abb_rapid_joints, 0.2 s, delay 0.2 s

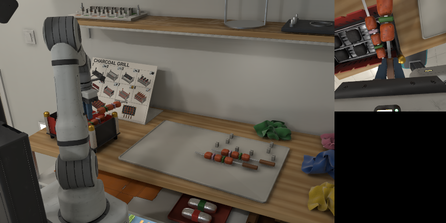R joints -46 10 115 0 54 51, 361 311 1029, 0 0 -100, -8 -100 0, 15. Torso joints 480. Base. Camera -457 -774 1638, 71 57 -42, 61 -79 -3
MoveAbsJ [-46.0,10.5,115.1,-0.3,54.4,50.7], vmax, fine, tool0;
g_MoveTo 15.3;
Set_torso [480.0];
Set_base [0.0,0.0,0.0];

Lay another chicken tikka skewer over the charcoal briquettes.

MoveAbsJ [-57.2,14.1,113.4,0.0,52.4,52.4], vmax, fine, tool0;
g_MoveTo 0.3;
Set_base [-0.1,0.1,0.0];
